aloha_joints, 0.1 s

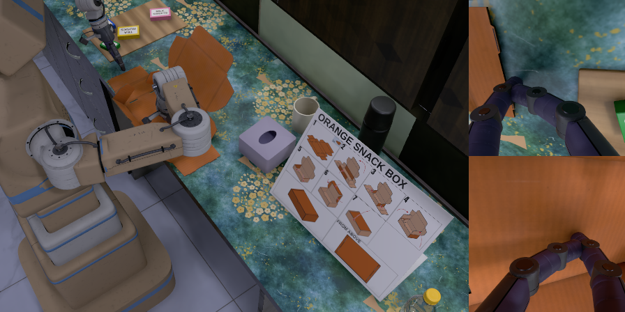R joints 92 22 -95 104 -62 -5 79, 391 -51 815, 9 38 -92, -5 92 38, 0, tips 0 26 137, 0 33 156. L joints 96 57 -98 110 -68 6 53, 390 287 818, 9 -29 -95, 1 96 -29, 0, tips 0 -26 136, 0 -33 156. Torso joints 411. Base. Camera -32 -1018 2006, 35 49 -80, 81 -58 0
[1.678, 0.995, -1.710, 1.914, -1.184, 0.104, 0.931, 0.00, 0.000, -0.026, 0.136, 0.000, -0.033, 0.156, 1.600, 0.378, -1.658, 1.815, -1.080, -0.082, 1.382, 0.00, 0.000, 0.026, 0.137, 0.000, 0.033, 0.156, 0.411, 0.000, 0.000, 0.000]

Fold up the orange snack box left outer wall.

[1.678, 0.991, -1.710, 1.912, -1.184, 0.103, 0.934, 0.00, 0.000, -0.032, 0.132, 0.000, -0.022, 0.155, 1.595, 0.353, -1.677, 1.797, -1.097, -0.093, 1.387, 0.00, 0.000, 0.033, 0.130, 0.000, 0.001, 0.150, 0.411, 0.000, 0.000, 0.000]
